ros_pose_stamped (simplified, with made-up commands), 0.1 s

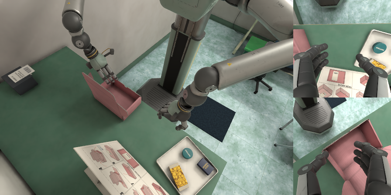R 521 -106 905, -19 44 -88, 48 82 31, 64, tips 0 -44 145, 23 38 147, 0 38 147, -23 38 147. L 532 292 918, 6 -15 -99, 10 99 -14, 71, tips 0 45 145, 23 -44 147, 0 -44 146, -23 -44 146. Base. Camera 867 364 1577, -46 -30 -84, -63 78 7
right_pose: {position: {x: 0.5209, y: -0.1062, z: 0.9046}, orientation: {x: -0.221, y: -0.943, z: -0.198, w: 0.149}}
right_gripper: {position: 0.0642}
right_thumb: {thumb_x: 0.0000, thumb_y: -0.0441, thumb_z: 0.1455}
right_index: {index_x: 0.0230, index_y: 0.0380, index_z: 0.1470}
right_middle: {middle_x: 0.0000, middle_y: 0.0378, middle_z: 0.1470}
right_ring: {ring_x: -0.0230, ring_y: 0.0380, ring_z: 0.1468}
left_pose: {position: {x: 0.5315, y: 0.2921, z: 0.9184}, orientation: {x: 0.046, y: 0.996, z: -0.073, w: 0.034}}
left_gripper: {position: 0.0713}
left_thumb: {thumb_x: 0.0000, thumb_y: 0.0454, thumb_z: 0.1446}
left_index: {index_x: 0.0230, index_y: -0.0437, index_z: 0.1466}
left_middle: {middle_x: 0.0000, middle_y: -0.0436, middle_z: 0.1464}
left_ring: {ring_x: -0.0230, ring_y: -0.0437, ring_z: 0.1462}
base: {forward: 0.0000, left: 0.0000, turn_left: 0.000}

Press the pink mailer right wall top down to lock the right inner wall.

right_pose: {position: {x: 0.5233, y: -0.1347, z: 0.9011}, orientation: {x: -0.133, y: -0.976, z: -0.153, w: 0.081}}
right_gripper: {position: 0.0609}
right_thumb: {thumb_x: 0.0000, thumb_y: -0.0404, thumb_z: 0.1450}
right_index: {index_x: 0.0230, index_y: 0.0360, index_z: 0.1465}
right_middle: {middle_x: 0.0000, middle_y: 0.0358, middle_z: 0.1465}
right_ring: {ring_x: -0.0230, ring_y: 0.0363, ring_z: 0.1462}
left_pose: {position: {x: 0.5371, y: 0.3617, z: 0.9185}, orientation: {x: 0.065, y: 0.995, z: -0.050, w: 0.047}}
left_gripper: {position: 0.0721}
left_thumb: {thumb_x: 0.0000, thumb_y: 0.0459, thumb_z: 0.1446}
left_index: {index_x: 0.0230, index_y: -0.0441, index_z: 0.1466}
left_middle: {middle_x: 0.0000, middle_y: -0.0440, middle_z: 0.1464}
left_ring: {ring_x: -0.0230, ring_y: -0.0441, ring_z: 0.1463}
base: {forward: 0.0000, left: 0.0001, turn_left: 0.000}
